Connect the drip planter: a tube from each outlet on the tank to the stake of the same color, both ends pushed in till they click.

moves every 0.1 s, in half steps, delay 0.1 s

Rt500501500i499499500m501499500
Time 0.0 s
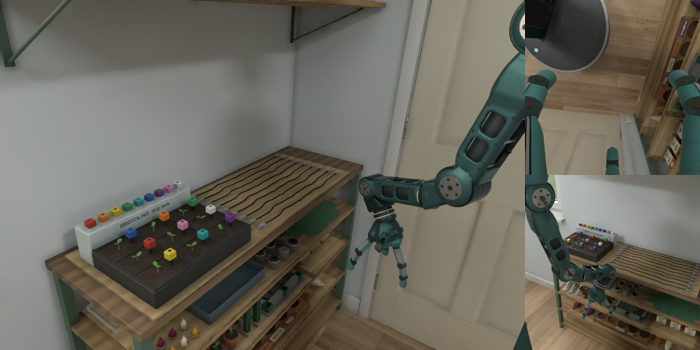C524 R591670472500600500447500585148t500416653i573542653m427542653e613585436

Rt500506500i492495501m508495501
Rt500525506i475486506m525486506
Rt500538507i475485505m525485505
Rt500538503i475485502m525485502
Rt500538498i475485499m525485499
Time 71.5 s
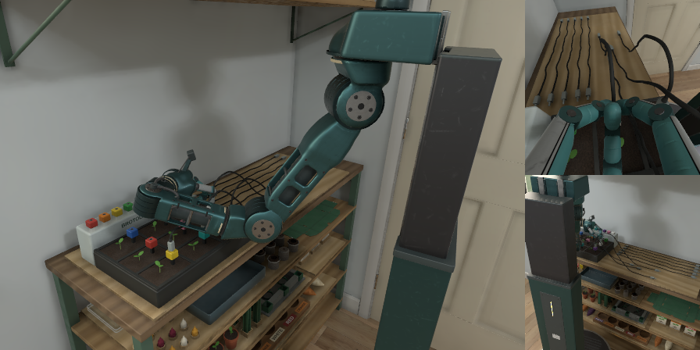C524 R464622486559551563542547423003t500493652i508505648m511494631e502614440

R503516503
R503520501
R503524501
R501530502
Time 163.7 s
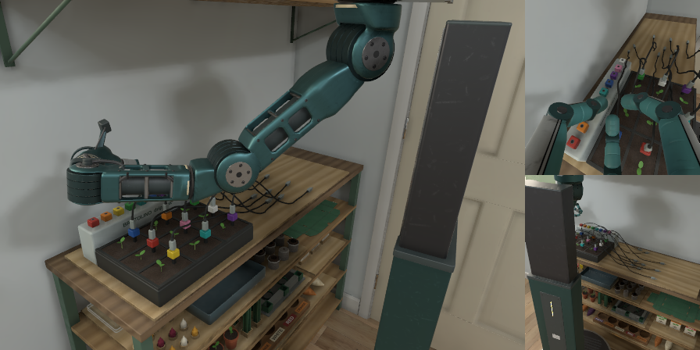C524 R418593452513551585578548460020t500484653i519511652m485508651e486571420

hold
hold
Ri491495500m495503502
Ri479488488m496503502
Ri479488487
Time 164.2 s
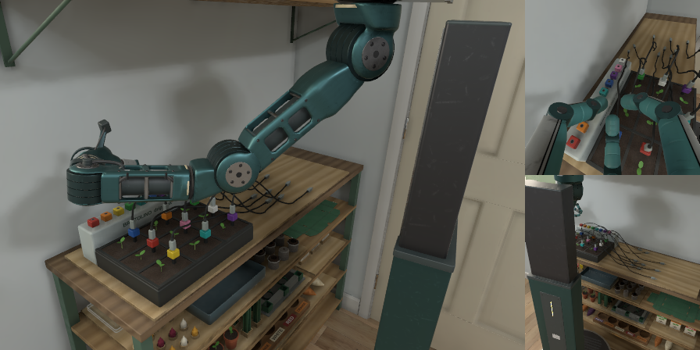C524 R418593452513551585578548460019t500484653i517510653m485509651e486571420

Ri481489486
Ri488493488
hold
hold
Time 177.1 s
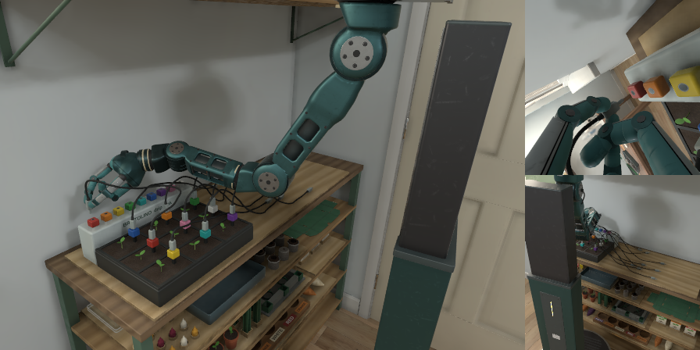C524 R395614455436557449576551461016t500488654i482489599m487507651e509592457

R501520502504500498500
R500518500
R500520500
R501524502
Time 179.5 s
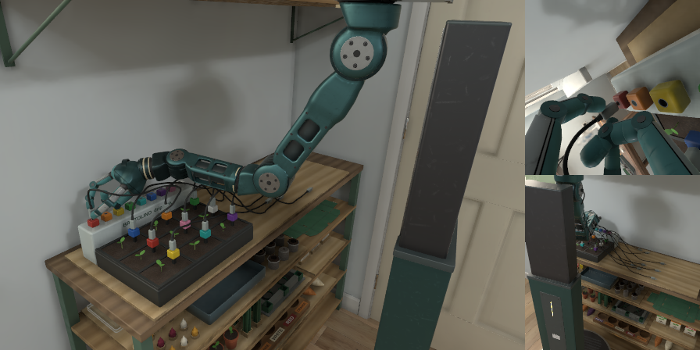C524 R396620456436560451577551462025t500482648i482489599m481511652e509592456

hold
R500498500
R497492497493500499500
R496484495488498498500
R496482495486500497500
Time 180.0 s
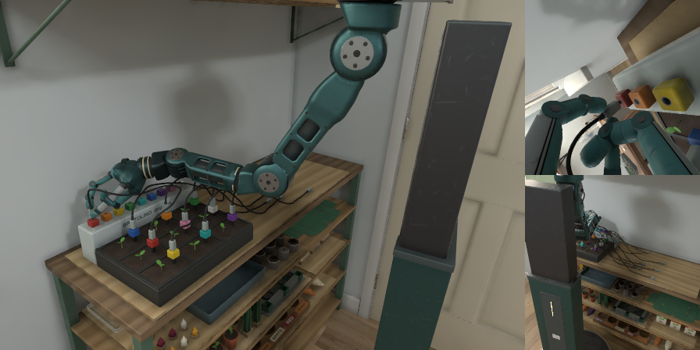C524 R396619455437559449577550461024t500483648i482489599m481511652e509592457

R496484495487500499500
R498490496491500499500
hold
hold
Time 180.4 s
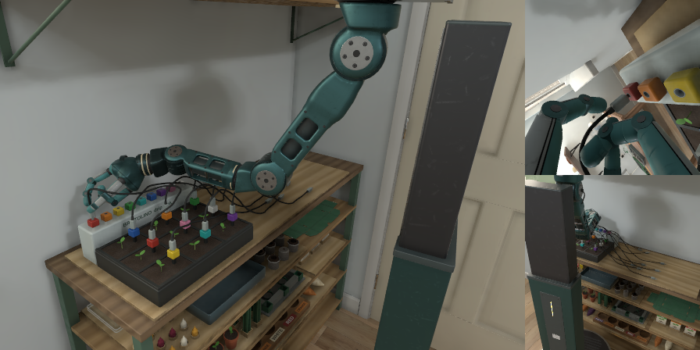C524 R395616454437555445578546457024t500483648i482489599m481511652e508592457

R500500500
Rt500511500m509495500
Rt500522495m520488489
Rt500519495m521488487
Rt500523488m520488486
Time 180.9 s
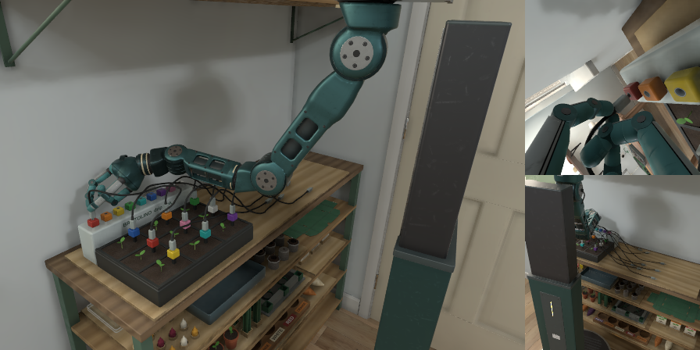C524 R395616454437555445578546457012t500492648i482489599m488507651e508592457

Rt500528480m520488485
hold
Rm521488485
hold
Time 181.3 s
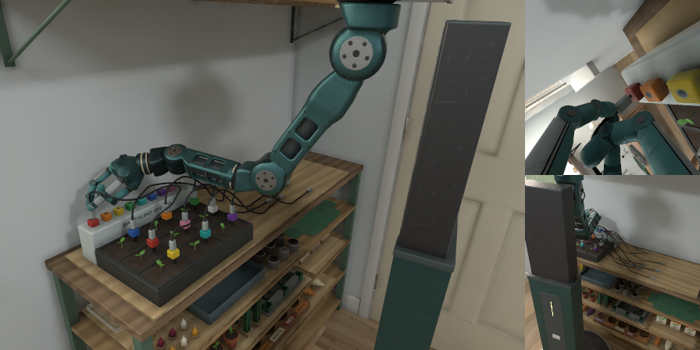C524 R395616455437555445578546457010t500496648i482489599m488507651e507591457

Rt500525480m522488484
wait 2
R503508497
R501514497
R501520497
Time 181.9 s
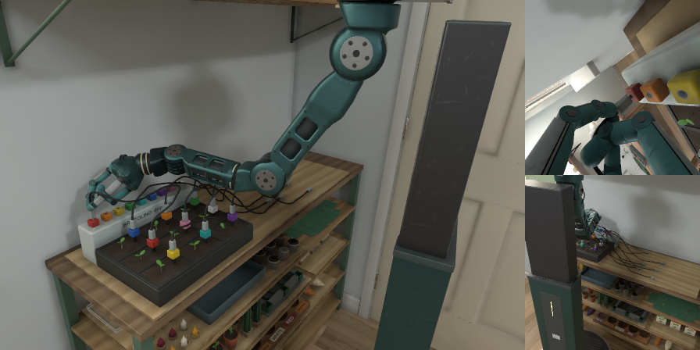C524 R394616455437555445577546457010t500497648i482489599m487507651e507591457

R503524497
R503530497
R503534497
R504538494
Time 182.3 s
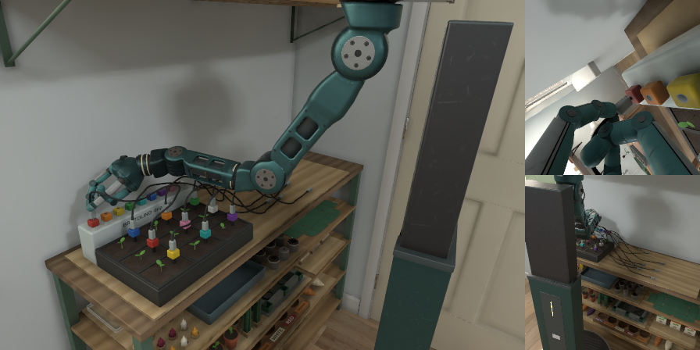C524 R394616455436553445577547456010t500497648i482489599m487507651e507591458

R504542494
R504542494
R509544494
R509546494
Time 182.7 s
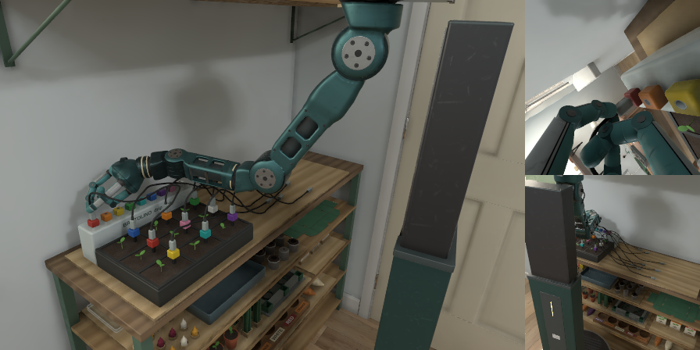C524 R394618455435553445576548456010t500497648i482489599m487508651e506591458

hold
hold
R504536494
R502528495
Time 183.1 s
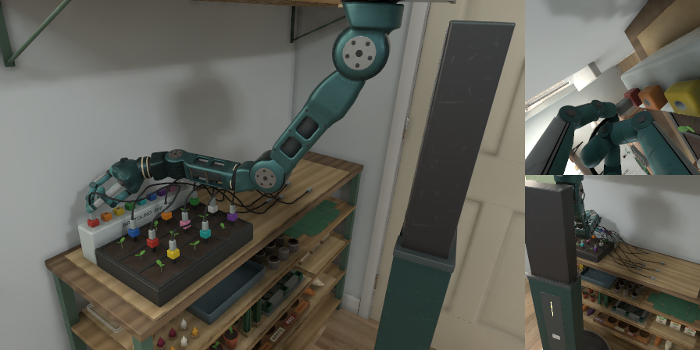C524 R394618455435552445576548456010t500497648i482489599m487508651e506590458

R502518495
R502510495
R502500495
R502494495
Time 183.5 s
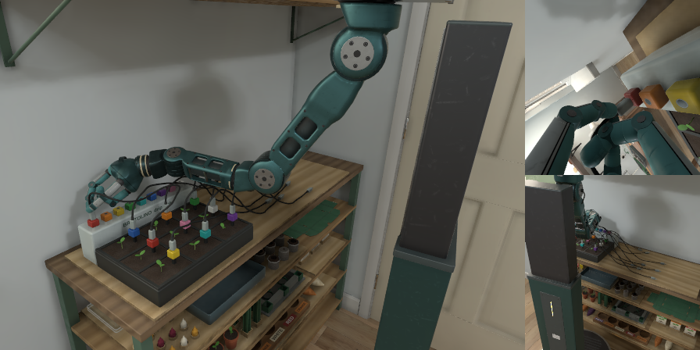C524 R394617455437555445577546457009t500498648i482489599m487508651e506591458

R502492495
hold
hold
Rt500504497i501501511m505497495
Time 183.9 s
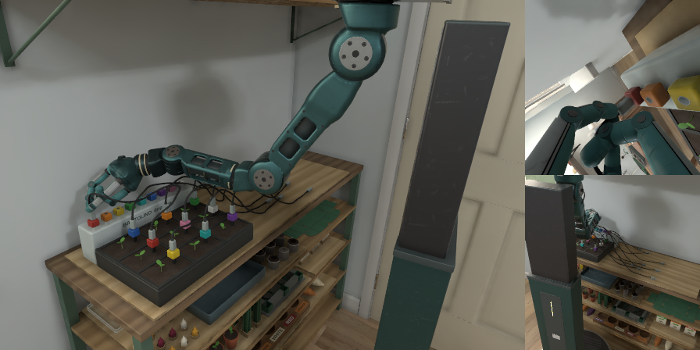C524 R394617455437556445578546457009t500499647i482489599m487508651e506591458

Rt500476506i504502515m489506498
Rt500481503i504503514
Rt500483501i504502512m488507500
Rt500501498i503501510m498501503
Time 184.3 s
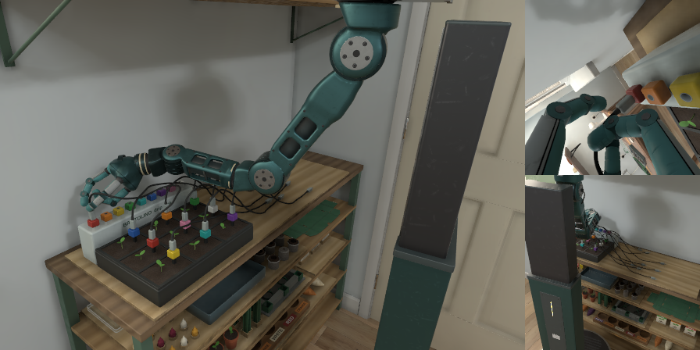C524 R394616454437555445578546457025t500481651i485491614m479512649e506591458

Rt500508498i502501509m503498503
Rt500510498i502501509
Ri502501509m504498501
R502500499i502501508
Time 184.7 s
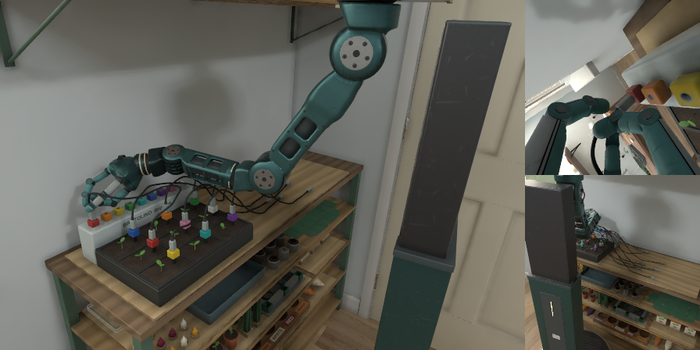C524 R394616454437555445578546457017t500488648i488493626m480512652e506591458

hold
hold
hold
R516488513509502505500
R535474527518504512500t500498502
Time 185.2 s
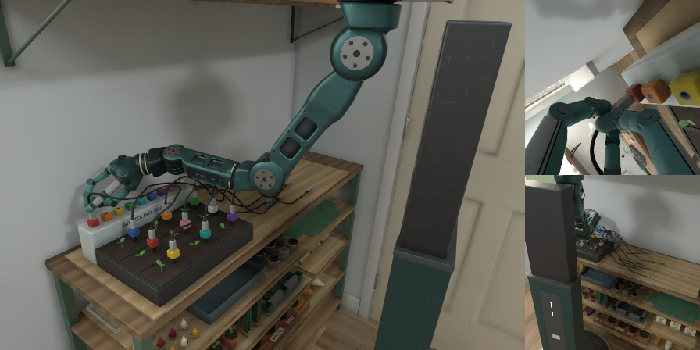C524 R394616454437555445578546457014t500489648i489494632m481511652e506591458

R551464540526506515500t500497503
R561460549534506514500t500497503
R560450547543504515500t500497502
R551438540547504515500t500498502
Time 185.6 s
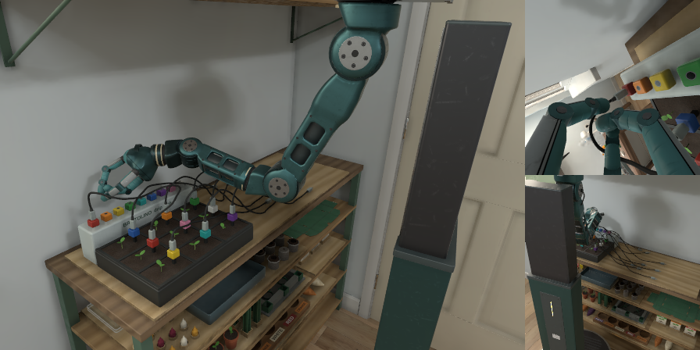C524 R403610463430558458571560464016t500487651i489494632m481511652e517596456

R532426526552502516500
R518420512551498514500
R509430505541498511500
R503448503527500508500
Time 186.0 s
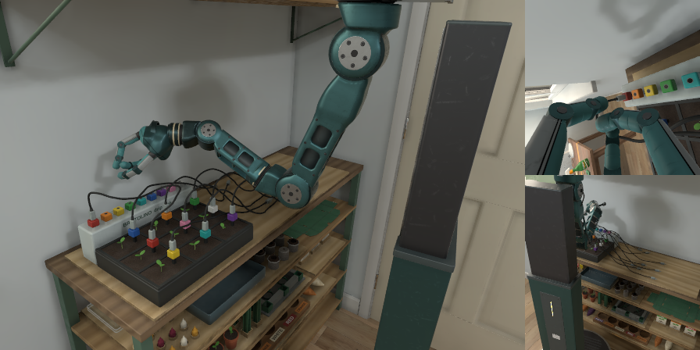C524 R411597469423560479564576485017t500484652i489494632m481511652e523599454

R501472502515500505500
R500490500
hold
hold
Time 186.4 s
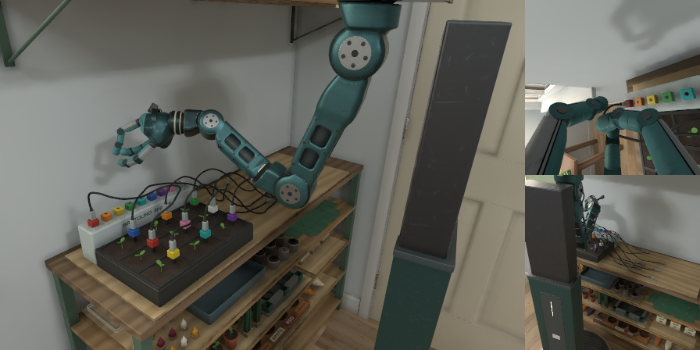C524 R412587470420559489560580500017t500484653i489494632m481511652e522598454

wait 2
R514494523510504503500
R530486548519510503500
R546482570525516503500
R552482580529520501500
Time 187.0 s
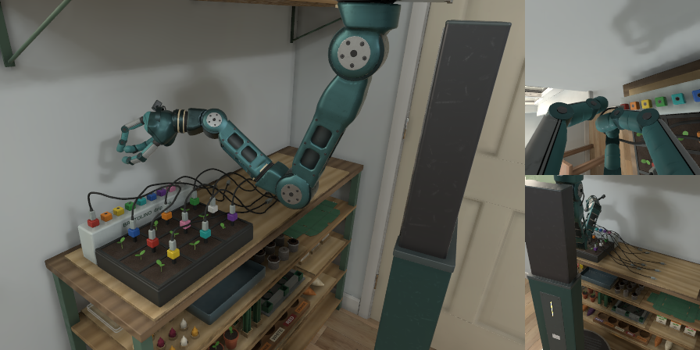C524 R415586475419559496559581503017t500484653i489494632m481511652e524599454

R553488587532520498500
R553494587533520495500
R553502587533522491500
R553510587531522487500
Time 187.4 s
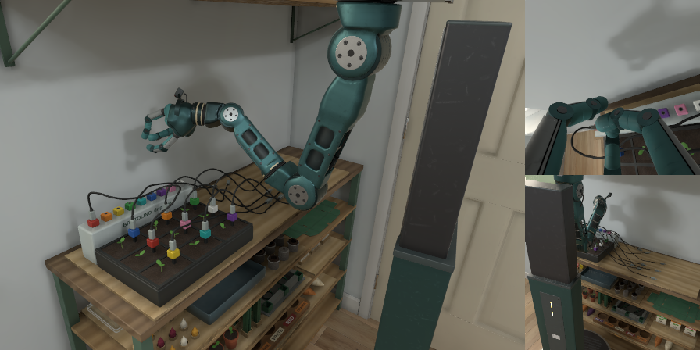C524 R426583494421557521560579513017t500484653i489494632m481511652e529600455

R551516587528520484500
R551524587527520482500
R549532584526518479500
R548540582524516475500
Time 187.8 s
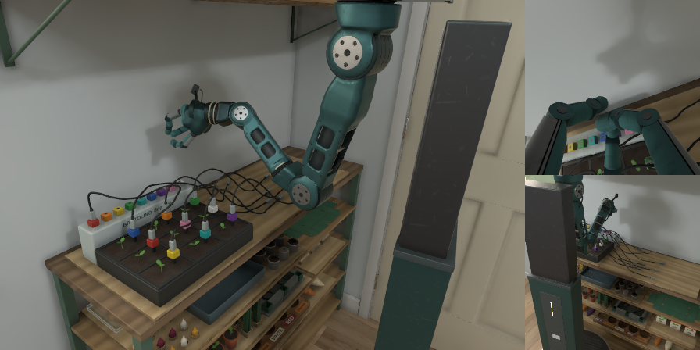C524 R437586513432558545571568519017t500484653i489494632m481511652e532601456

R546546581521514472500
R544552577518514469500
R542556576517512467500
R541562574514508466500
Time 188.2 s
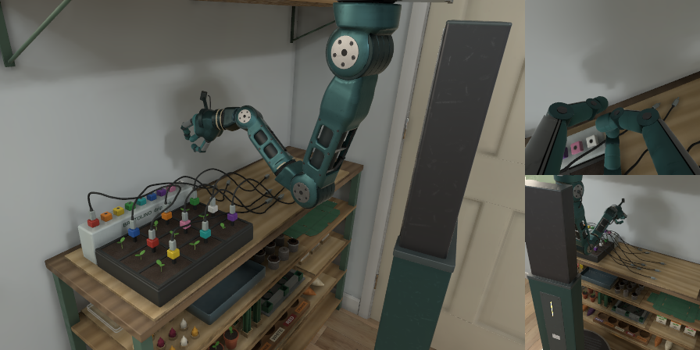C524 R446595529447561559583552521017t500484653i489494632m481511652e533600459

R539566568512506465500
R537570565510504461500
R536574563508502460500
R533578560503498460500
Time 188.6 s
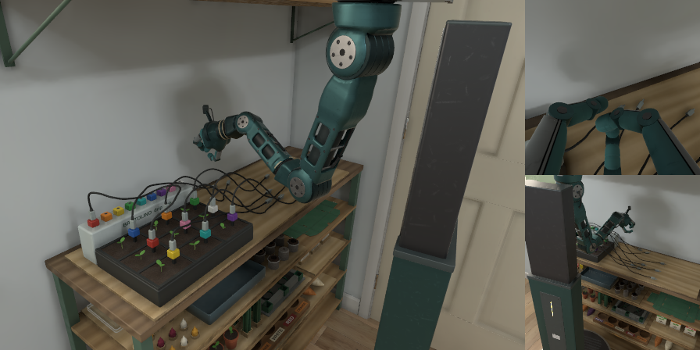C524 R456610547469566569595524520017t500484653i489494632m481511652e531599463

R532582558501494461500
R529584555500492459500
R527584551495490457500
R525582546491488456500
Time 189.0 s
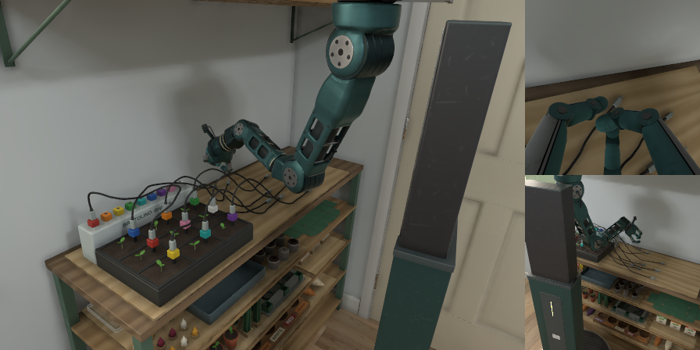C524 R464628559487571570597494524017t500484653i489494632m481511652e528596471

R520570537489488463500
R514554524491488473500
R507528512494492485500
R503508503498498494500
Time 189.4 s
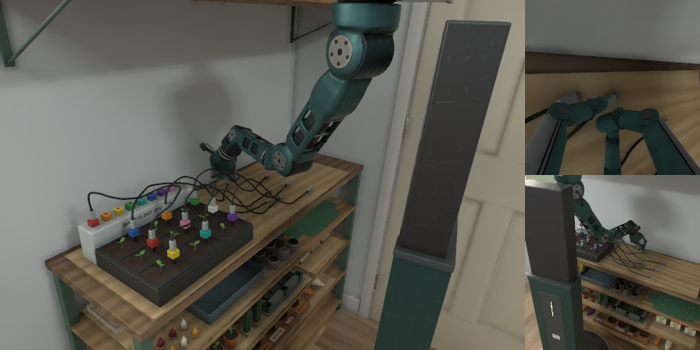C524 R468643568502576565590470533017t500484653i489494632m481511652e521589482

hold
hold
hold
hold
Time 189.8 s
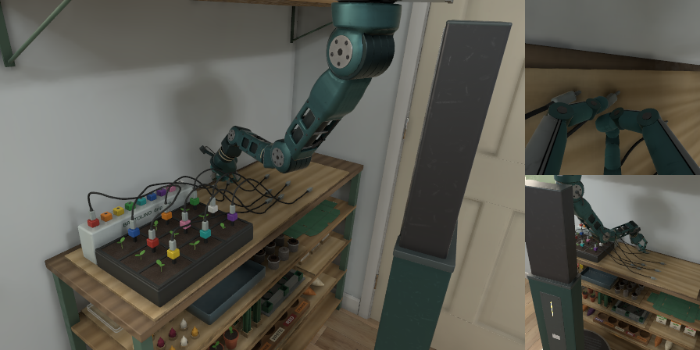C524 R469644568503577564588468534017t500484653i489494632m481511652e521588483

R500504515500502489500
R500510526499502481500
R498514522498502484500
R499522509499500492500
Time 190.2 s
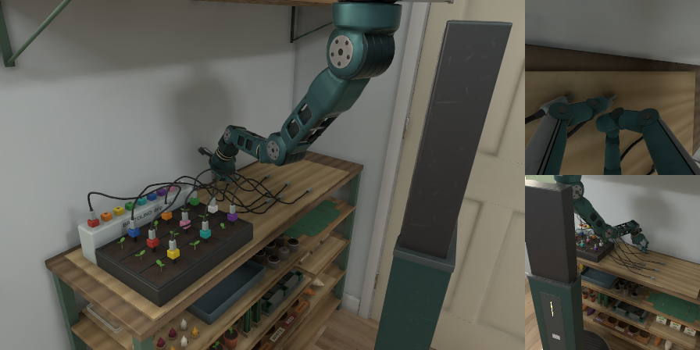C524 R469646571510576564586461533017t500484653i489494632m481511652e517585487

R501524502
R502522499
R502512499
Rt500497501
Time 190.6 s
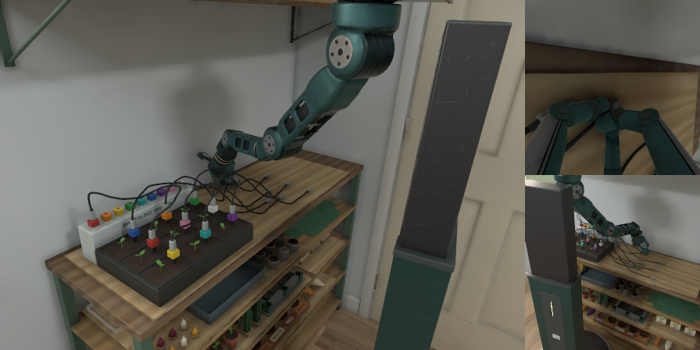C524 R469650572511576564585459533016t500486652i489494632m481511652e515582490

Rt500495501
Rt500494502
Rt500493503m500500501
R501506497498500494500t500492503
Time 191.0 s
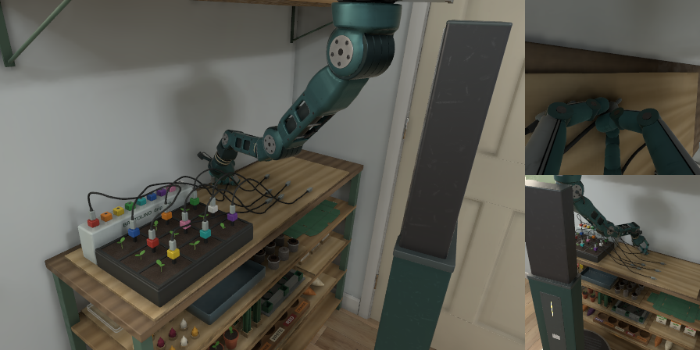C524 R469650572511576564585460533016t500486651i489494632m481511652e515582490

R499504498498500490500t500492504
hold
hold
R502506499t500493503
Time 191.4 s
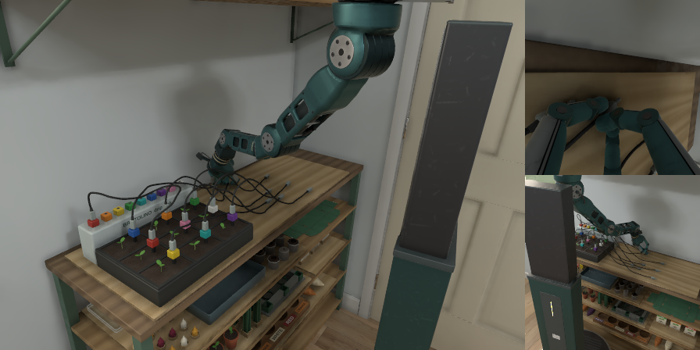C524 R469649572514576564583456533017t500485652i489494632m481511653e513580490

hold
Rt500494503
R498502501500500500500t500494502m500500499
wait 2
Rt500496501
R500502500
Rt500498500i495497489m512493499
Rt500499501i492495486m521488488
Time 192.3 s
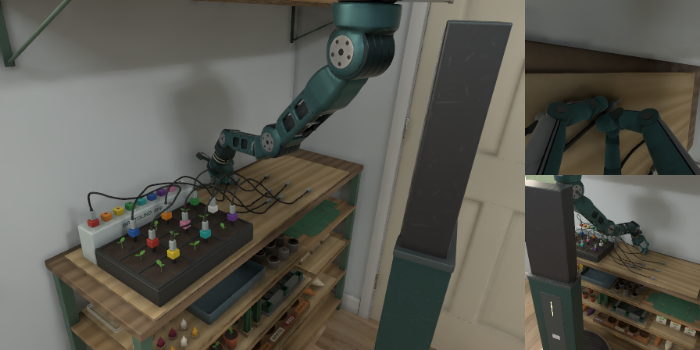C524 R469649572514575564583456533017t500484652i489494632m482511652e513580490

Rt500517495i493496486m521488487
Rt500523492i496497488m520488486
Ri498499490m520489485
Ri499500490
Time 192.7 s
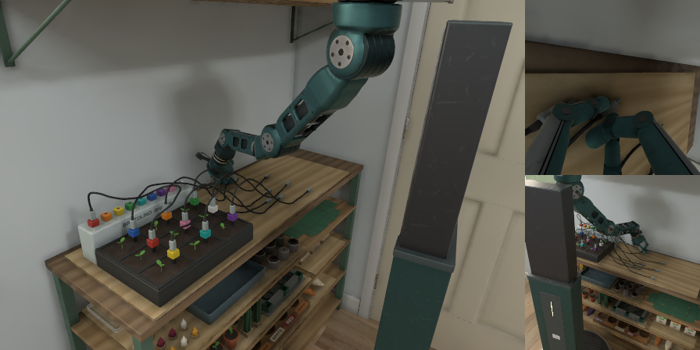C524 R469649572514576564583456533016t500486654i481489616m489507650e513580490

Ri500500491m522487483
Rt500519490i501500491
Ri501501492
hold
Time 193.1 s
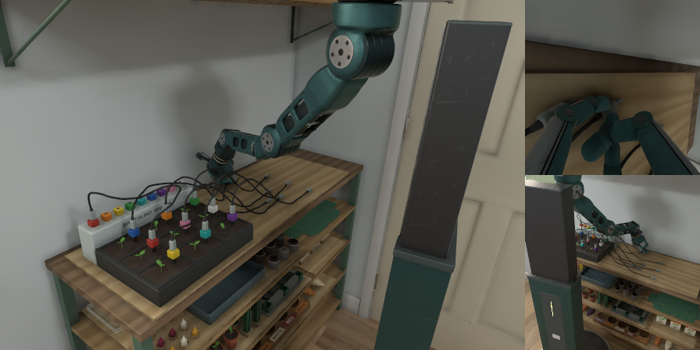C524 R469649572514576564583456534016t500487655i481489602m488507650e513580490

hold
R495476493506502510500
R491448484514504523500
R489422472523506534500
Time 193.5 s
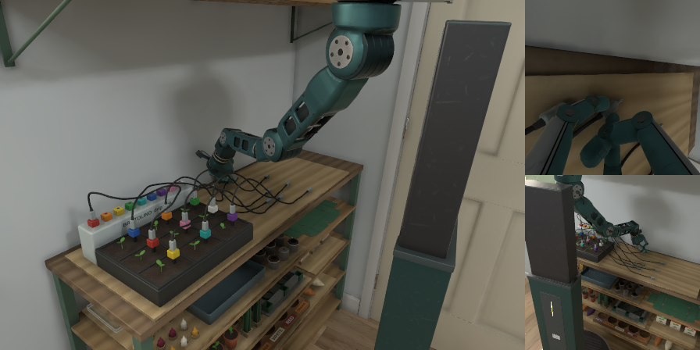C524 R468646571511574566586460532016t500487655i482489599m488507650e515582488

R486404467527506541500
R482398460526506541500
R476400458521504541500
R472404453514500540500
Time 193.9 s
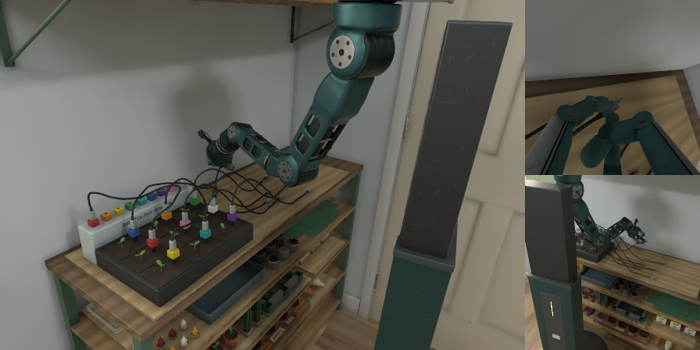C524 R465629565496564576595478523016t500487655i482489599m488507650e524594474

R469408450510498539500
R467412445506496536500
R464416439504494535500
R462422433499492535500
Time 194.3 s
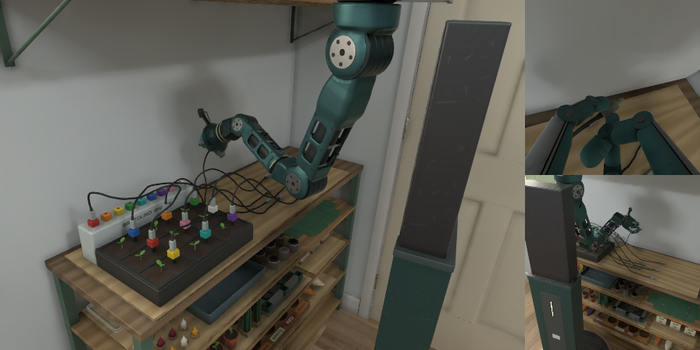C524 R457607553476554581597507524016t500487655i482489599m488507650e529598465

R459428432497490534500
R456432429494488533500
R455438428491486530500
R454444424488484529500
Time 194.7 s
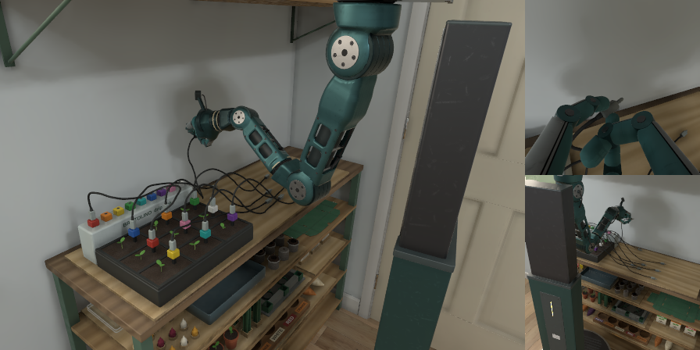C524 R448591538457549576590532531016t500487655i482489599m488507650e531600460

R452448420486482529500
R451454416483480526500
R448462415479478524500
R446468414477476522500
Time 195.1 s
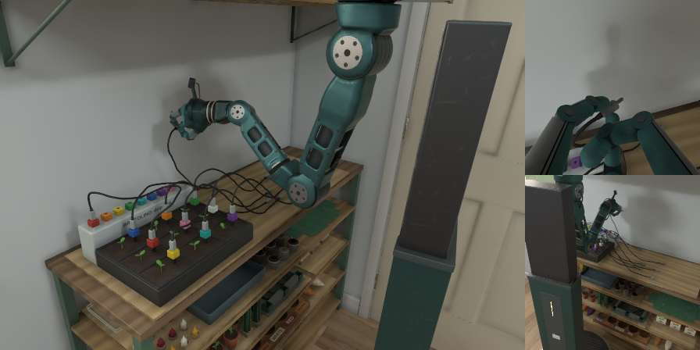C524 R437580520438547563577552537016t500487655i482489599m488507650e530600457

R446472414474476521500
R445480412471476518500
R445488412467476514500
R443498413461474511500
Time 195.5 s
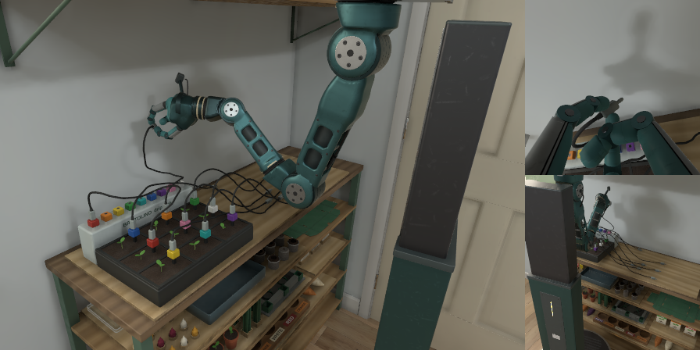C524 R426575503424547545563568537016t500487655i482489599m488507650e527599456

R443506413458474508500
R444518415451474503500
R445530419447476498500
R448546426441478492500
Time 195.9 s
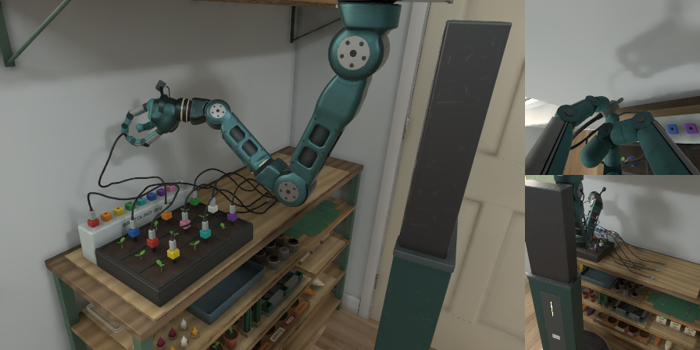C524 R413578481416553509553582521016t500487655i482489599m488507650e522598456

R454562435436482487500
R463574450437488483500
R472584464437492478500
R479592476437496474500
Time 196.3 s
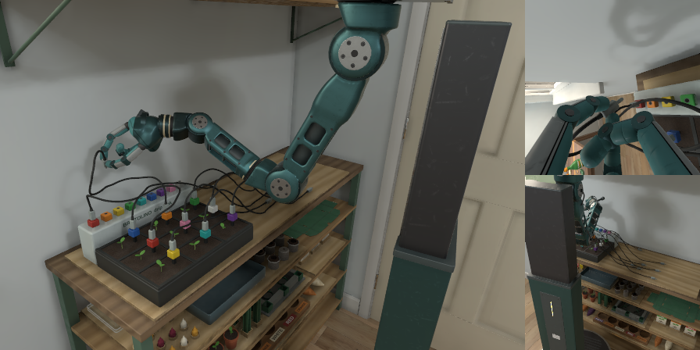C524 R404592467423558474562578490016t500487655i482489599m488507650e517596457

R488594486441502472500
R493582492451504475500
R497564497464504480500
R500538500480502489500
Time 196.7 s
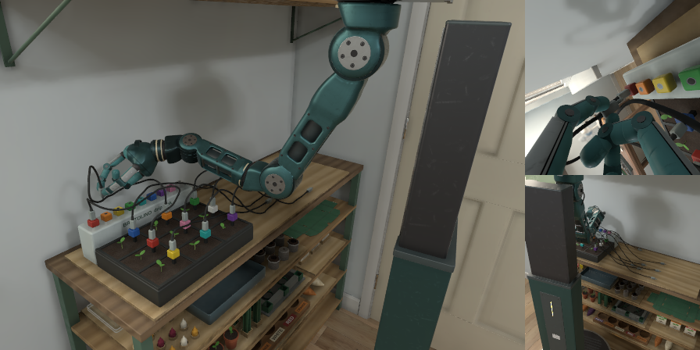C524 R401610463433556451574555462016t500487655i482489599m488507650e514594458

R500514500
R500500500499500498500
hold
hold
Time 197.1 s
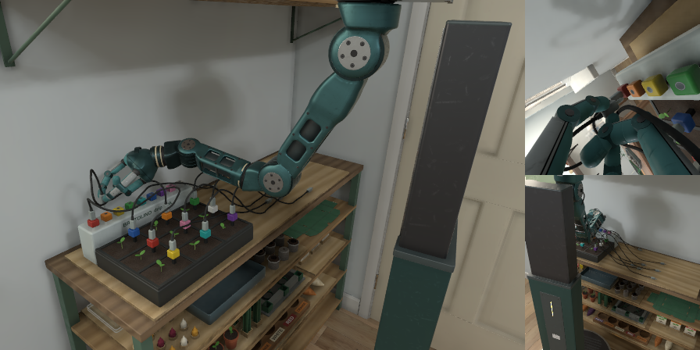C524 R401613463435556448576550458016t500487655i482489599m488507650e513594459

R502516499501500502500
R502528499499500503500
R502528499
R500518500
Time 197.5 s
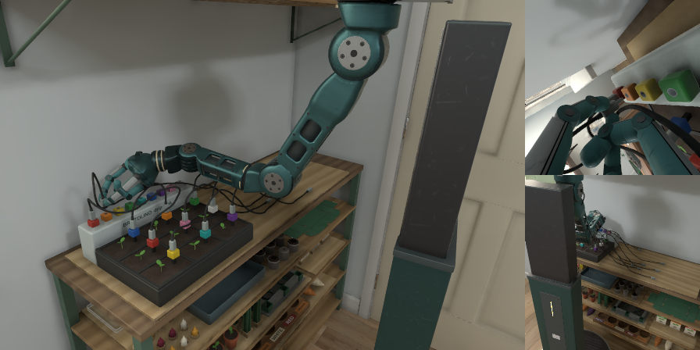C524 R402617463435555447576550458016t500487655i482489599m488507650e513594459

R502518499
R502520499
R502524499
R500530500
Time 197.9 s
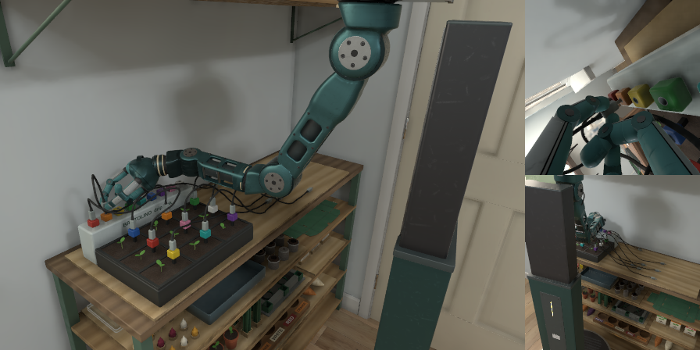C524 R402619463434554447575551458016t500487655i482489599m488507650e513594459

R499528498
hold
R498512496
R498502496
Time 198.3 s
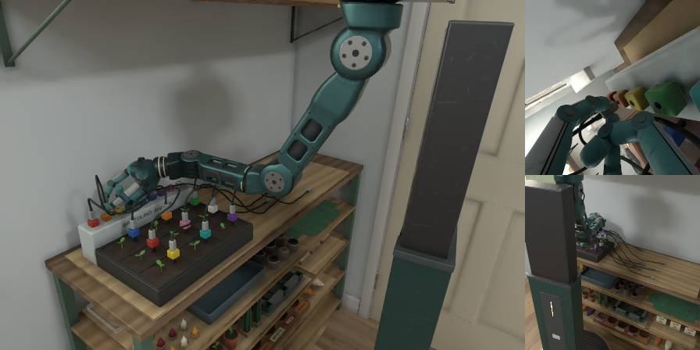C524 R402620463434553447575551458016t500487654i482489599m488507650e513594460

R498502496
hold
hold
Rt500502497m505497495
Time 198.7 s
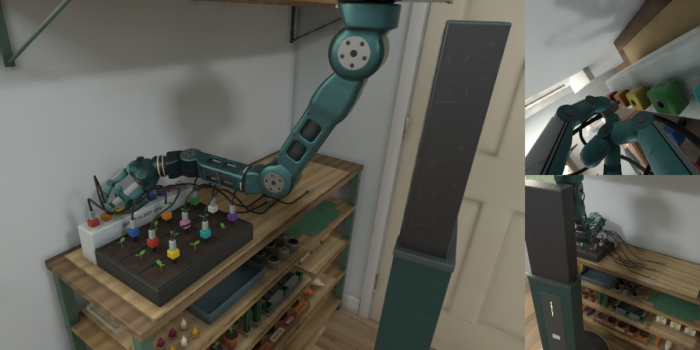C524 R402620463434554447575550458016t500487655i482489599m488507650e513594459

Rt500482500m488507499
hold
Rt500483500m485509502
R500498500t500498497m496502503
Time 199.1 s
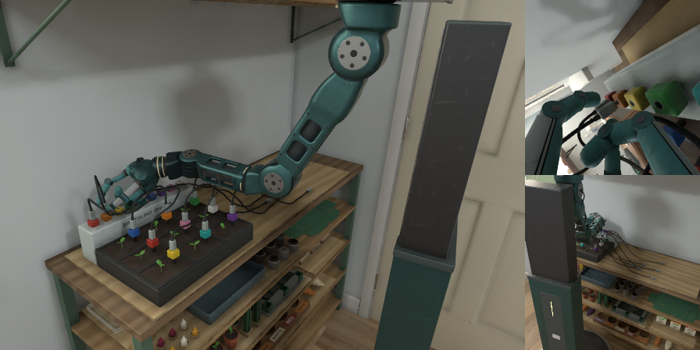C524 R402621463435555447576550458033t500471654i482489599m479512649e513594459

Rt500508496m503498503
Rt500513495
Rt500511496m505497501
hold
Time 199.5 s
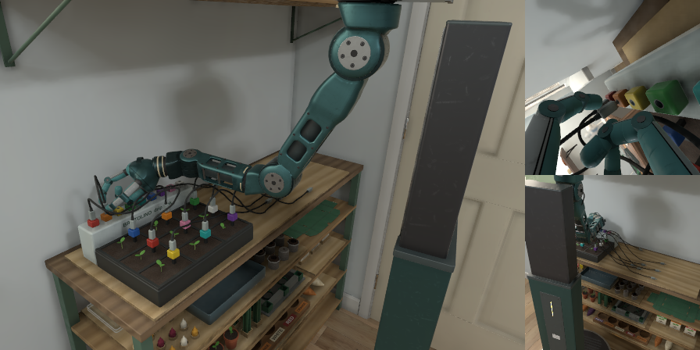C524 R402621463435555447576550458028t500479649i482489599m479512652e513594459

hold
Rt500504495
Rt500502496
Rt500501496
